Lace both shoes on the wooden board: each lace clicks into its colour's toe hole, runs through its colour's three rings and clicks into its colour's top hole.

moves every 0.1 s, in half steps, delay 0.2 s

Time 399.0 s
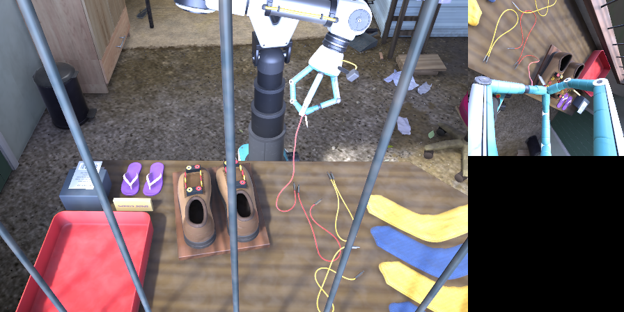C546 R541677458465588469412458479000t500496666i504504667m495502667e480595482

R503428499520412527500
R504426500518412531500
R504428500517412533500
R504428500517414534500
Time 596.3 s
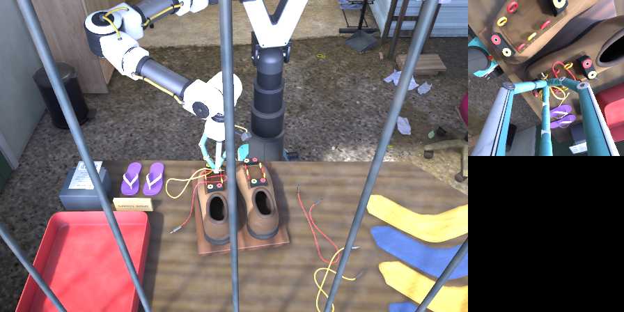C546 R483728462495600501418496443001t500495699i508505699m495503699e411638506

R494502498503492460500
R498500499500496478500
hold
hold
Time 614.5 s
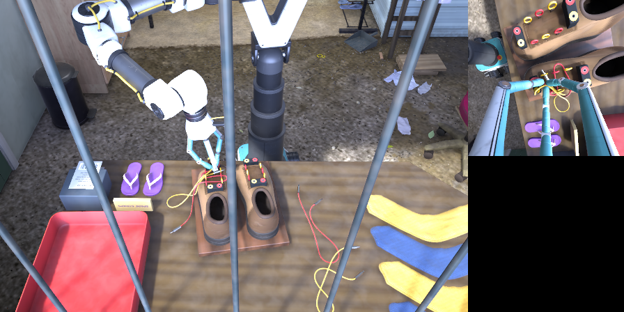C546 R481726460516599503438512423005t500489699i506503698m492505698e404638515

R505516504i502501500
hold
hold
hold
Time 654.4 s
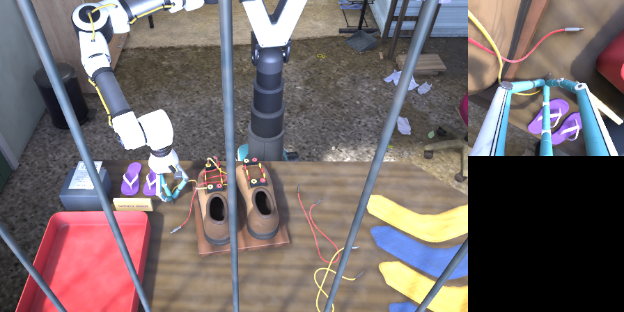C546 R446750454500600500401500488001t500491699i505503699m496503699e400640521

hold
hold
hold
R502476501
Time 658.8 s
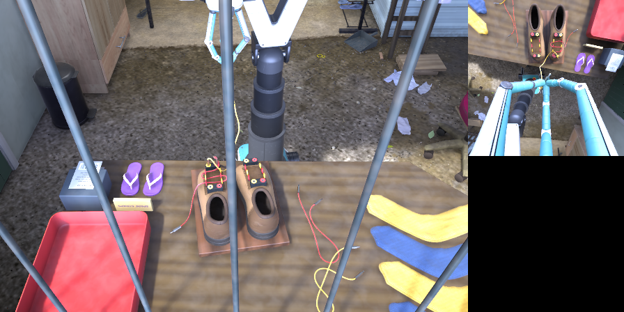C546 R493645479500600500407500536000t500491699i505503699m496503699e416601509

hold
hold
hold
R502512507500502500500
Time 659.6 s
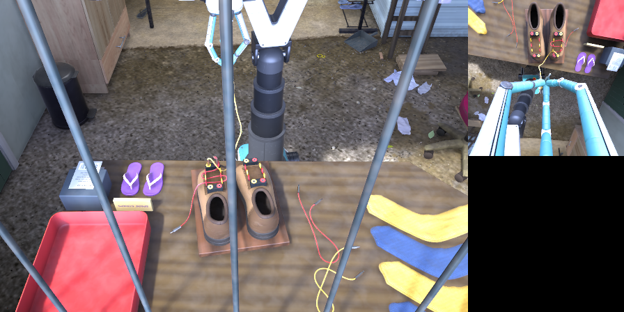C546 R493650480500600500408500538000t500491699i505503699m496503699e414603509

R495626541500514500500e462552526
R494632543500516500500e461554528
R494634543500516500500e466550527
R493634540500516500500
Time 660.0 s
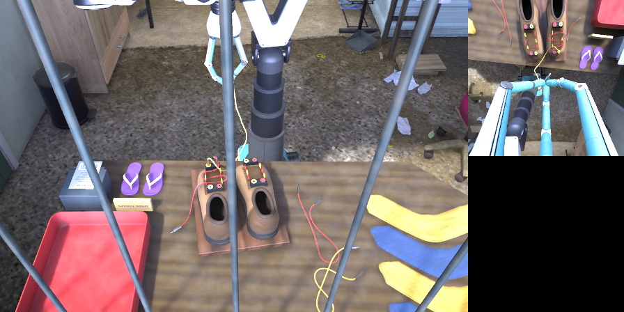C546 R492670486500600500411500546000t500491699i505503699m496503699e409611512

R496632533498516499500
R497624514498516499500
R500616489500516500500
R503604460500516500500
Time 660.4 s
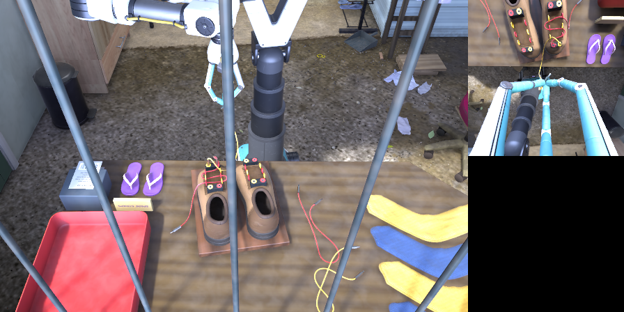C546 R491693491500600500416500554000t500491699i505503699m496503699e406620514

R503594437501516498500
R498576426501518492500e499526497
R492558426502522484500
R484536430505526472500
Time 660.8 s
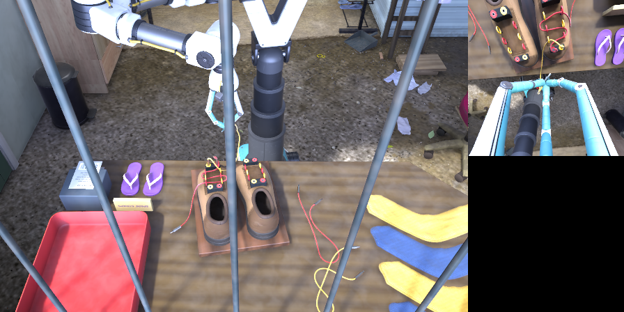C546 R491709482501600501421500562000t500491699i505503699m496503699e407626511

R477520433507530464500
R471510435510532459500
R469508436511534459500
R469512441510534463500
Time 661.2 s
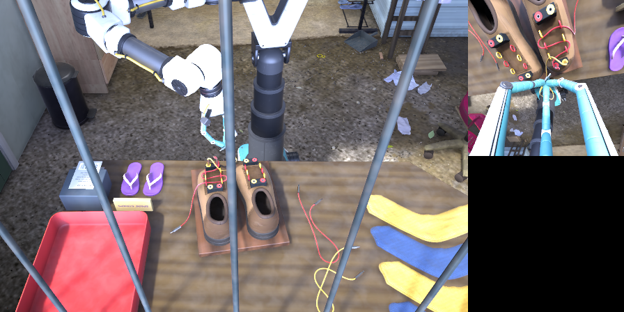C546 R489715471520598505433510574000t500491699i505503699m496503699e402631517

R470516445510534469500
R471522454504534478500
R473528466501534486500
R477528476500532494500
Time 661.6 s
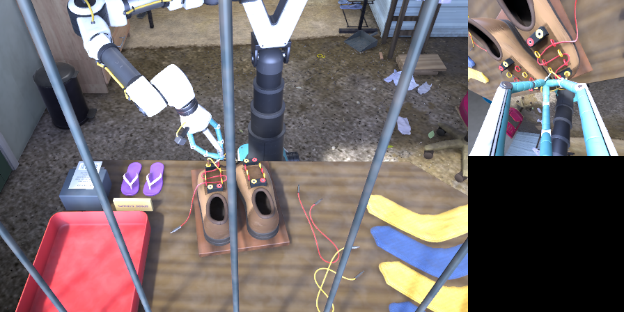C546 R485717461539592505452516586000t500491699i505503699m496503699e399635523

R482524485499526497500
R489514489
R495506496498508499500
hold
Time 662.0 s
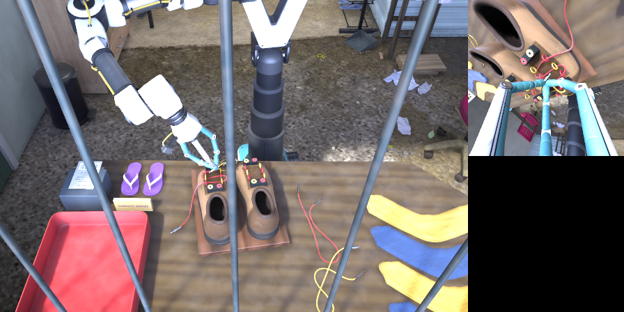C546 R481722457542591499466517593000t500491699i505503699m496503699e397636526

hold
hold
R505502504497502507500
R505508504495502513500
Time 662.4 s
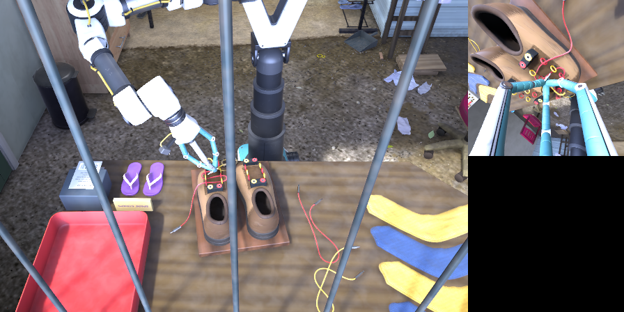C546 R481722457542591498467517593000t500491699i505503699m496503699e397637527

R504510501495502513500
R500512500
R494510498
R490508498
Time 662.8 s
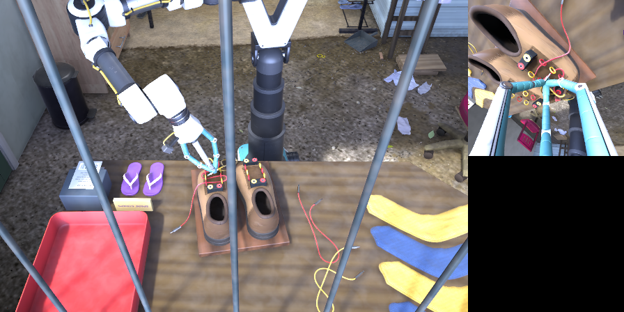C546 R481724456537593495467518593000t500491699i505503699m496503699e398636525

R490506498499506502500e499496504
R492506499499512504500
R496504499498518506500
R498502499497520507500
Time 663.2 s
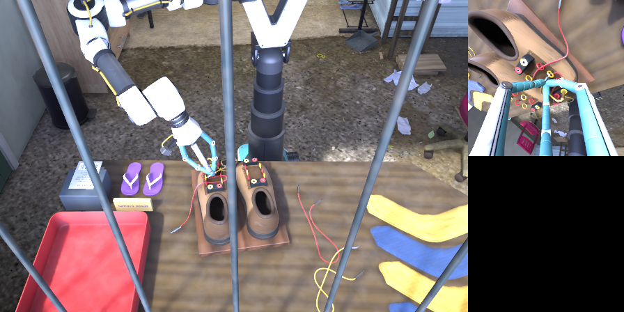C546 R479726455535593494470518594000t500491699i505503699m496503699e397636526

R502498501498518512500
R506496502497512518500
R509496504496510526500
R511500504493510536500
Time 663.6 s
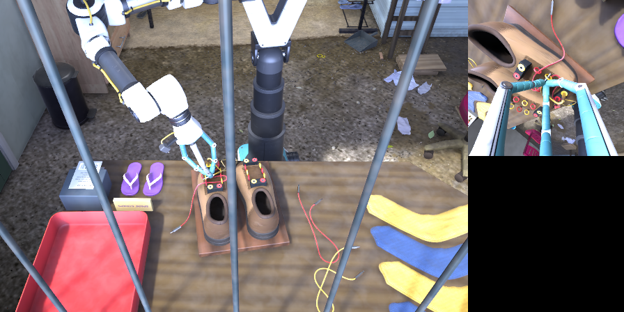C546 R478726455529595489478517596000t500491699i505503699m496503699e398635525

R512502502492512544500
R512504502491514550500
R513504501492516555500e569474405
R513506501490514554500e578478404
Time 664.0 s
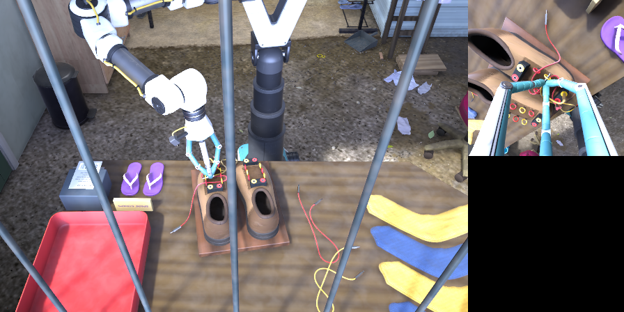C546 R478727455506599484481517597000t500491699i505503699m496503699e404632515

R509502499493510540500e560482429
hold
hold
R497498501499500504500
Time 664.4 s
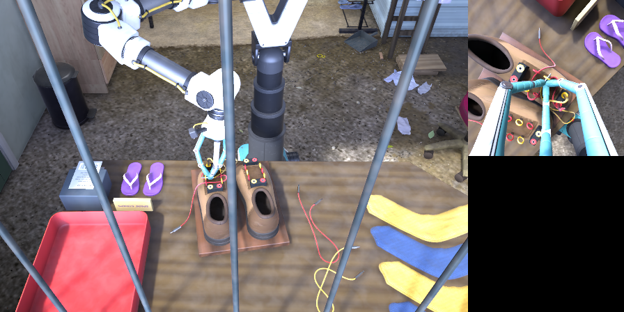C546 R479728454481596480483517597000t500492698i504504699m495503699e415629502

hold
hold
R500500500
Rt500496500
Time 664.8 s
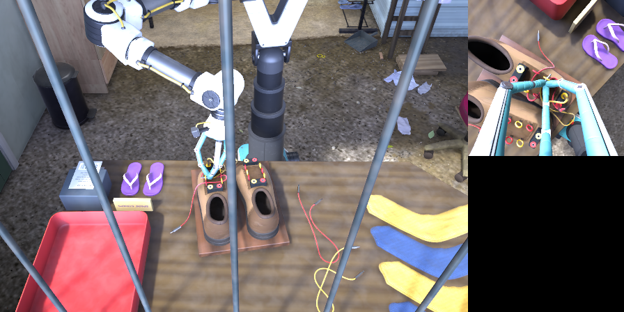C546 R478728454479596479483517597000t500492698i503504699m495503700e416628501

Rt500497499
Rt500497499
Rt500497499
Rt500497500
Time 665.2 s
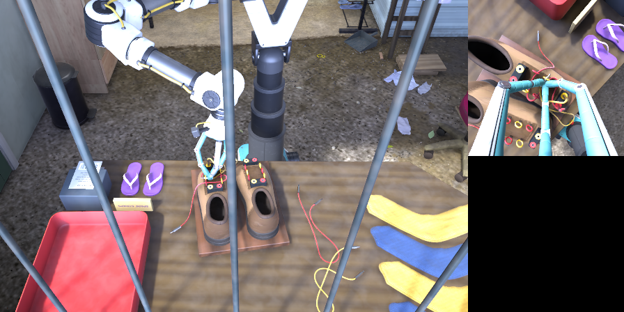C546 R478728455479596479483517597001t500489698i502503698m494501699e416629501

Rt500498501
hold
Rt500500501
Rt500499501
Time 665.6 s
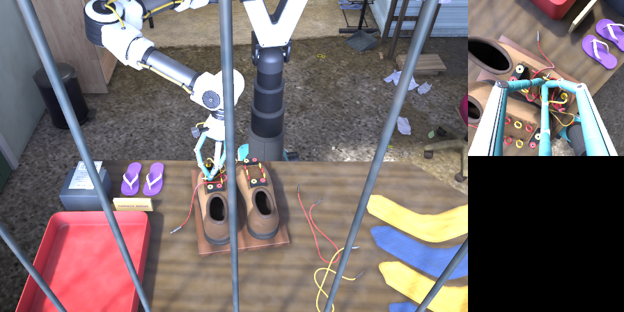C546 R478728455479596480483517597003t500485699i502503698m494500699e416629501

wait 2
R501490503
R499482504500500496500
R497474503500506489500
R491472501501512481500
R486478497506522468500
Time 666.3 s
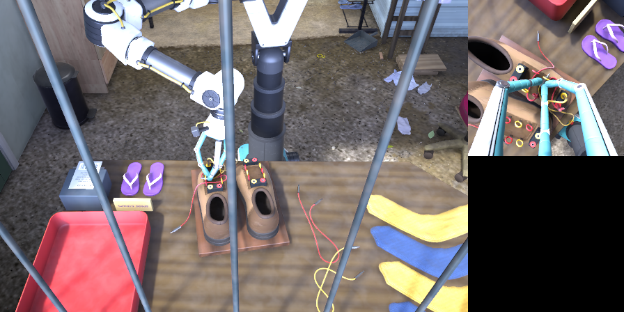C546 R478727455480596479483517597003t500485699i503502698m495499699e414628503

R479486494508530458500
R475492492510536452500
R473494492511538450500
R474494490515538450500
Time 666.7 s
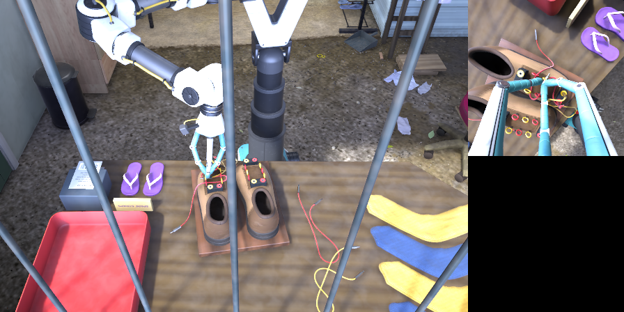C546 R476724454495599485499515599003t500485699i504500698m496498699e405630513

R474496490517538451500
R476496491518536453500
R478496491516532459500
R485496494511522472500
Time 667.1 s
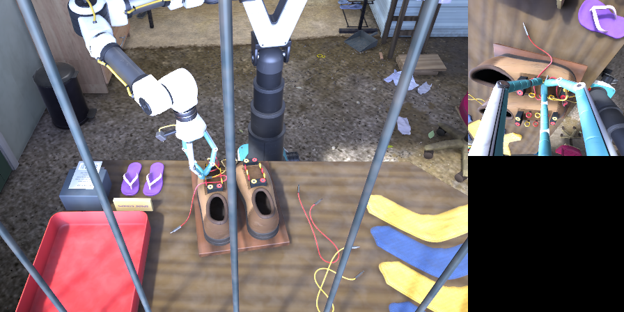C546 R473723453521597492523503597003t500485699i504500698m496498699e399634524

hold
hold
hold
hold
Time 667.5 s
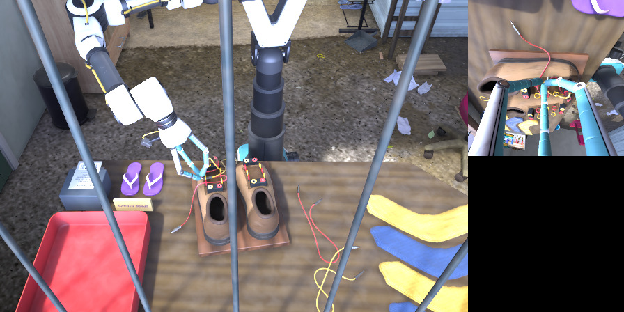C546 R471723452535594495535492593003t500485699i504500698m496498699e397636527

hold
hold
hold
R502498505
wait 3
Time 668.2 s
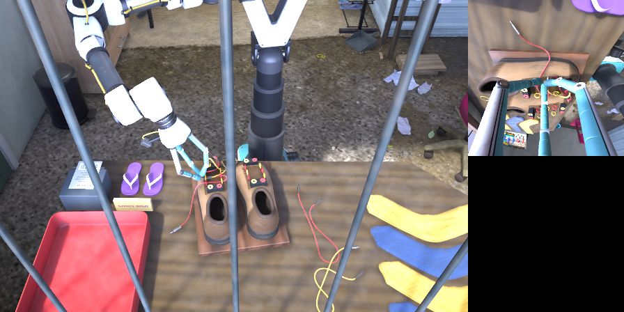C546 R472723452535594495535492593003t500485699i504500698m496498699e397636527

hold
Ri509508501m492509500
Rm488511502
Ri508506501m485512503
Rm483510503
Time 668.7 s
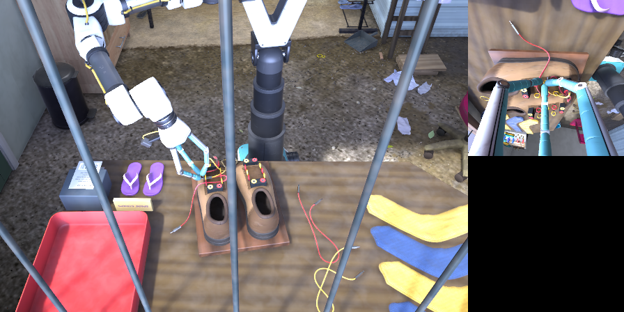C546 R472723452535594495535492593013t500485699i510506699m490505699e397636527

Rm484510502
Rm485509500
Rm486508499
Rm486508499
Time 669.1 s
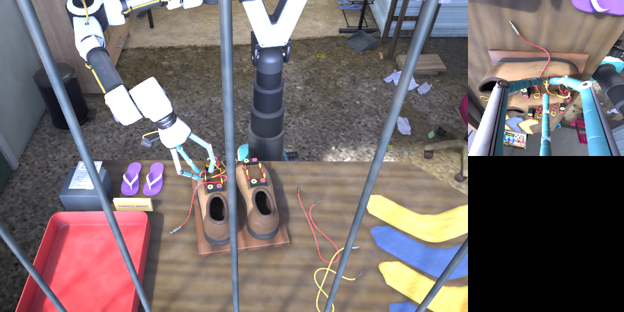C546 R472723452535594495535492593031t500485699i513508699m469518702e397636527

Rm485509498
Rm487507498
hold
hold
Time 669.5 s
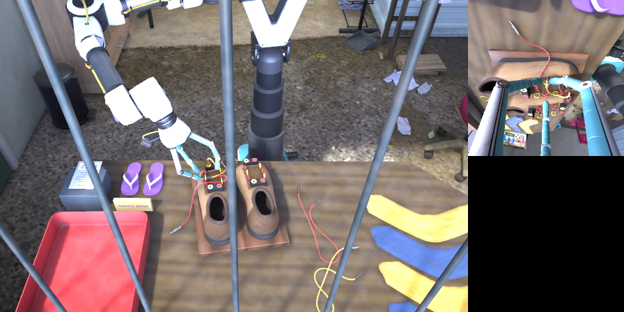C546 R472723452535594495535492593045t500485699i513508699m451528700e397636527

hold
R505504504501502498500
R505512504501506496500
R507520505502506494500
R507522505500506494500
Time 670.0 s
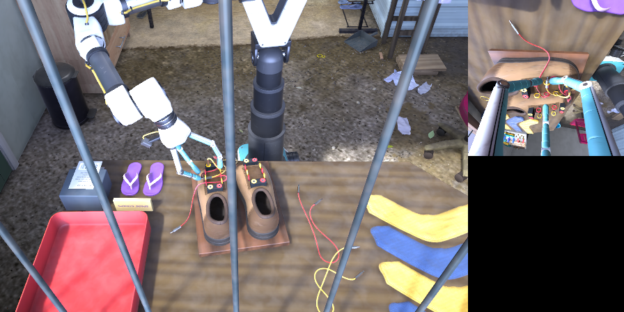C546 R472724452536593495536491593048t500485699i513508699m448530699e397636527

R507518505
R507514505
R506508502
hold
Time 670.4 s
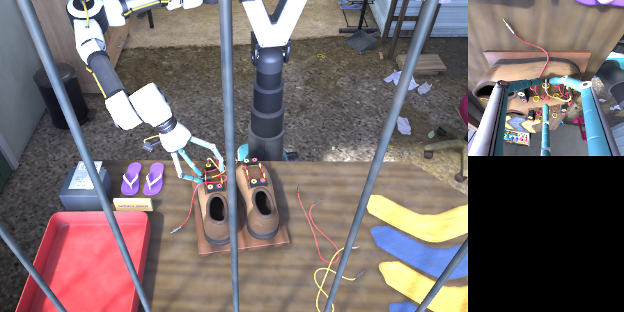C546 R473728453538592495538490592048t500485699i513508699m448530699e396637528

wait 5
R502496501
hold
hold
Rt500507500i493495500
hold
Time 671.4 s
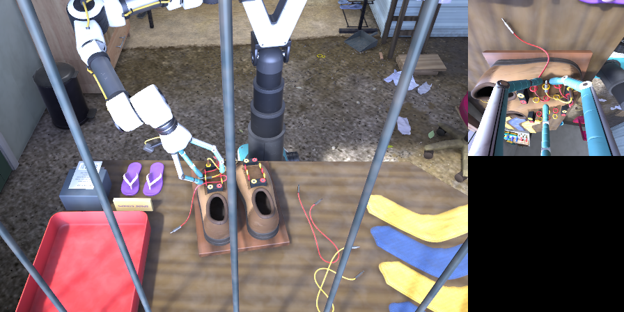C546 R473728452538592494538490592048t500485699i513508699m448530699e397637527

hold
Ri497499500
Ri496498499
Rt500502500i494497499
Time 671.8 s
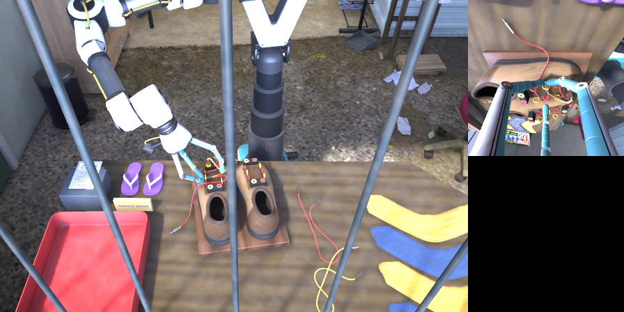C546 R473728452538592494538490592039t500491699i507504700m448530699e397637527

Rt500502501i494496499
Rt500503500i494496498
Ri494495497
Ri495494496
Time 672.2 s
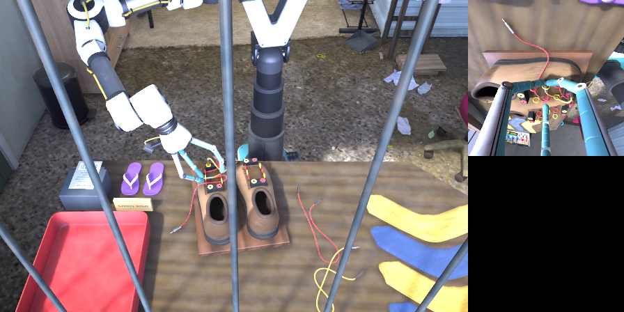C546 R473728452538592494538490592038t500491700i505504700m448530699e397637527

hold
hold
hold
R499496504
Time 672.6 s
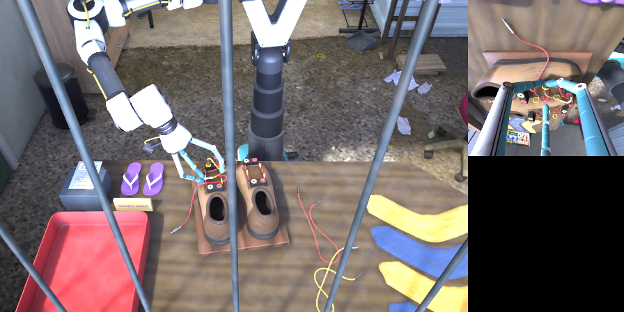C546 R473728452538592494538490592037t500491700i504504699m448530699e397637527

R495496502500498500500
R493498502500492500500
R491500501500488500500
R496500500
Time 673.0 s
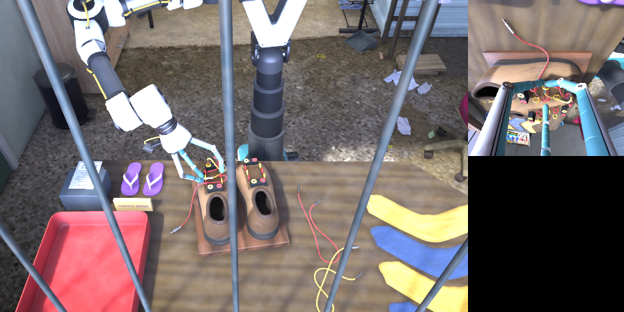C546 R472728452538592495537490592037t500491700i504503699m448530699e397637528

R499498502500494500500
hold
hold
hold
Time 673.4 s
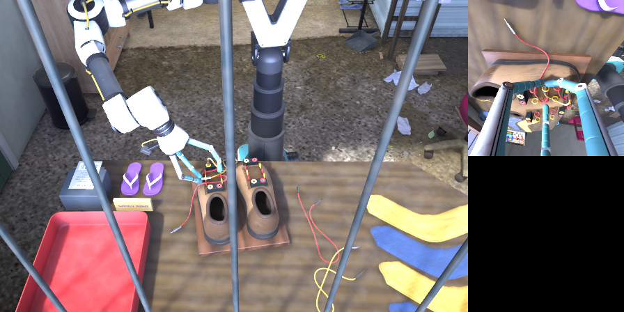C546 R471728452539592497532490594037t500491700i504503699m448530699e397638527

Rt500489500i509505500
Rt500491499i509505499
Rt500492498i508506498
Rt500498499i505503500
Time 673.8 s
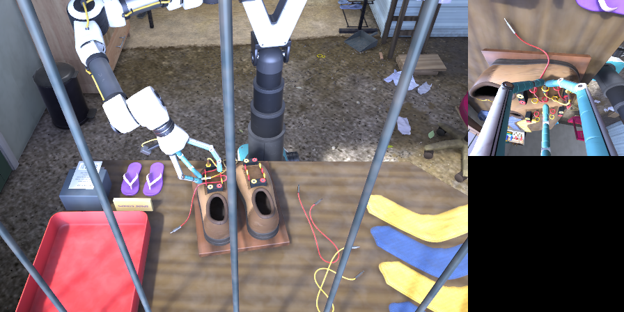C546 R471728452539592497532490594043t500485700i508505698m448530699e397638527

Rt500501500i502500502
Rt500503501
Ri499499501
Rt500502500
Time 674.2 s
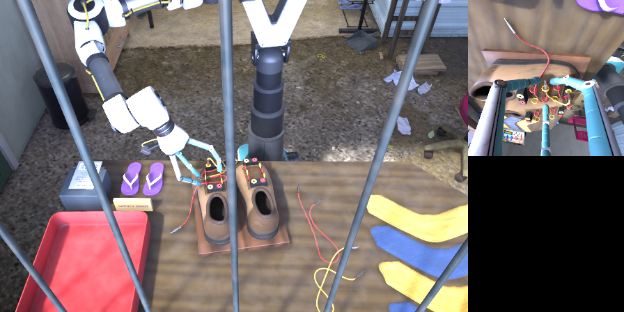C546 R471728452539592497532490594051t500482699i514509699m448530699e397638527

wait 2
R506498502501496498500
R509498499501490496500
R513500499501486496500e508500484
R513500499500486496500e508500484
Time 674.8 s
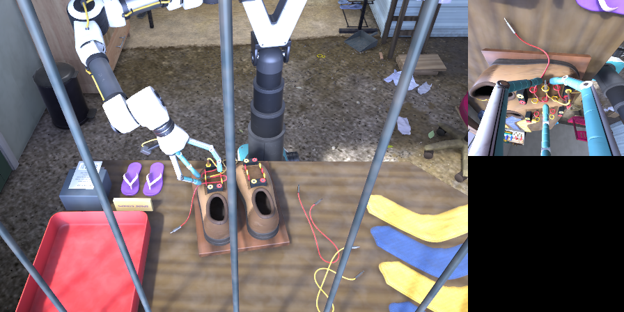C546 R472728452539592498531489594048t500484699i514508699m448530699e397638527

R510498502500490496500
hold
hold
hold
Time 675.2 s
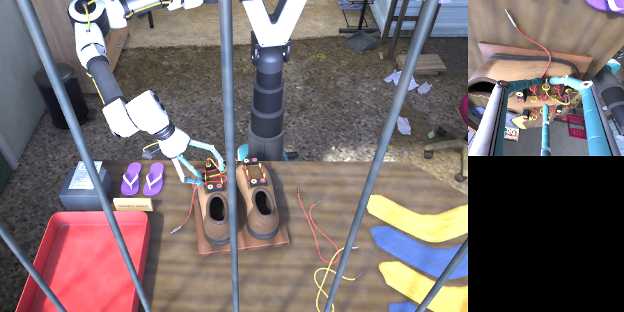C546 R473728452542591501524488596048t500484699i514508699m448530699e398638525

hold
Rt500507500i494496500
hold
hold
Ri497499500
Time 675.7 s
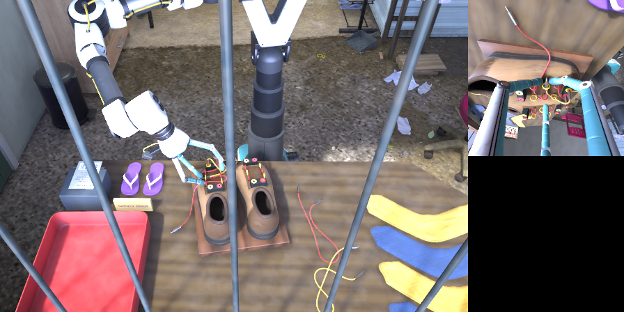C546 R474728452542591501523488596042t500489700i509505699m448530699e398638525

Rt500503499i496498500
Rt500504499i495497500
Rt500505499i495495499
Rt500506499i495494498
